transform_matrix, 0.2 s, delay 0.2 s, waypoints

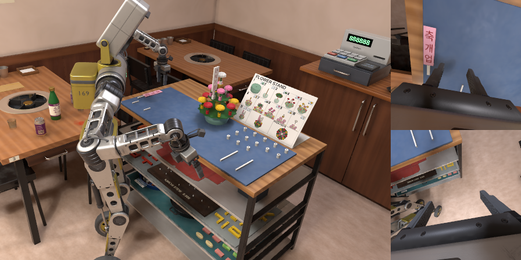R 364 -487 218, 37 21 -91, 49 -87 0, 110. L 309 520 137, 0 0 -100, 56 -83 0, 54. Base. Camera 179 -1527 1000, 15 85 -51, 99 -14 7
right matrix: 0.791 0.486 0.370 0.364 0.440 -0.874 0.208 -0.487 0.425 -0.002 -0.905 0.218; gripper: 0.110
left matrix: 0.828 0.560 -0.001 0.309 0.560 -0.828 0.000 0.520 -0.001 -0.001 -1.000 0.137; gripper: 0.054
base: 0.000 0.000 0.000

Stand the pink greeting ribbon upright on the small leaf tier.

right matrix: 0.790 0.486 0.373 0.363 0.440 -0.874 0.208 -0.487 0.427 0.000 -0.904 0.218
left matrix: 0.859 0.512 0.009 0.291 0.512 -0.859 0.005 0.603 0.011 0.001 -1.000 0.087
base: 0.000 0.000 0.001
